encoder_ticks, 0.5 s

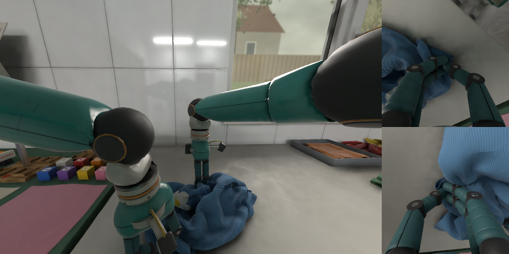R joints 83 10 -66 33 77 -84 -151, 559 -28 801, -10 -1 -99, -98 -15 10, 0, tips 0 -5 146, 12 4 148, -12 4 147. L joints 78 43 -86 113 67 -69 34, 373 59 799, 8 -10 -99, -56 82 -13, 0, tips 0 4 145, 12 -4 146, -12 -5 146. Torso joints 480. Base. Head 0 15. Camera 201 0 1084, 97 0 -26, 0 -100 0
2989,2165,1298,2423,2919,1087,325,0,0,-5,146,12,4,148,-12,4,147,2933,2542,1064,3331,2808,1266,2438,0,0,4,145,12,-4,146,-12,-5,146,480,0,0,2048,2048,2219

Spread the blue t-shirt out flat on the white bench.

2998,2139,1304,2361,2928,1079,289,0,0,-8,145,12,7,146,-12,8,146,2922,2554,1069,3346,2781,1288,2445,0,0,7,144,12,-7,145,-12,-7,145,479,0,0,2048,2050,2219
